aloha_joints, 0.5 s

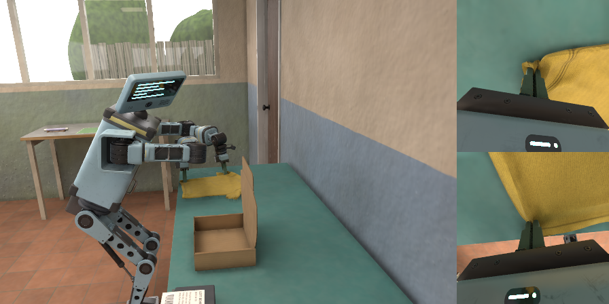R joints 113 -7 -97 102 81 -85 104, 320 114 14, 0 0 -100, 10 -100 0, 2. L joints 108 40 -87 97 -106 83 -110, 558 198 16, 14 0 -99, 21 -98 3, 3. Torso joints 367. Base. Camera 401 -1762 693, 9 96 -27, 99 -10 -3
[1.886, 0.692, -1.513, 1.697, -1.853, 1.443, -1.917, 0.03, 1.967, -0.115, -1.701, 1.788, 1.420, -1.482, 1.820, 0.02, 0.367, 0.000, 0.000, 0.000]

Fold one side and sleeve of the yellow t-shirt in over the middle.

[1.959, 0.605, -1.518, 1.676, -1.836, 1.571, -1.869, 0.02, 1.955, -0.019, -1.665, 1.893, 1.377, -1.416, 1.831, 0.02, 0.367, 0.000, 0.000, 0.000]
